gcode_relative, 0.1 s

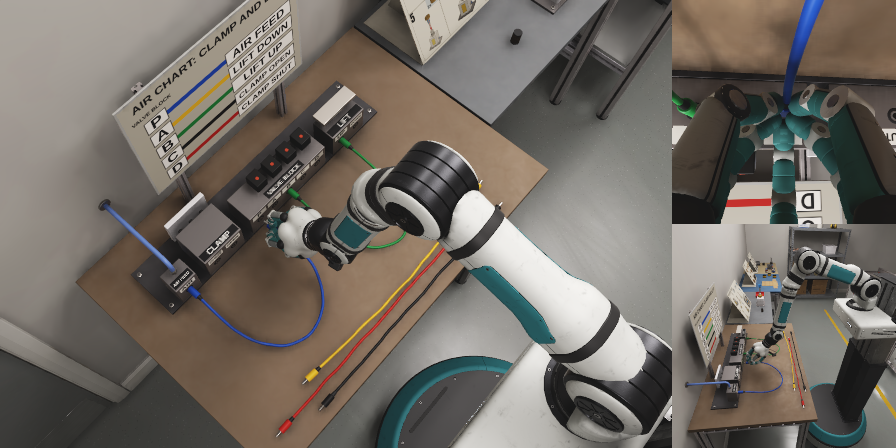R 689 40 911, 66 7 -75, 54 65 54, 7, tips 0 -13 146, 15 -2 146, 6 7 145, -7 10 146, -9 -3 145. Base. Camera 240 367 2264, 25 -28 -93, -75 -66 0

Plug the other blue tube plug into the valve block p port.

G91 G1 X2.4 Y0.0 Z-0.2 A0.0 B0.0 C0.0 S0.0
